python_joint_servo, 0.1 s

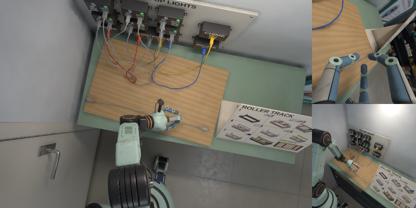R joints -18 20 132 98 -62 43, 390 -90 980, 29 -80 -53, -78 -52 35, 26, tips 0 -21 147, 18 10 147, -19 11 147. Torso joints 270. Base. Camera 347 27 2015, 8 -1 -100, 17 -98 2
arm.servo_j([-0.311, 0.356, 2.311, 1.714, -1.074, 0.752])
arm.gripper.move(0.026)
arm.move_thumb(0.000, -0.021, 0.147)
arm.move_index(0.018, 0.010, 0.147)
arm.move_middle(-0.019, 0.011, 0.147)
torso.move(0.270)
base.move(0.000, 0.000, 0.000)

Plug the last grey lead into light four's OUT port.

arm.servo_j([-0.187, 0.402, 2.294, 1.729, -1.050, 0.758])
arm.move_middle(-0.018, 0.011, 0.147)
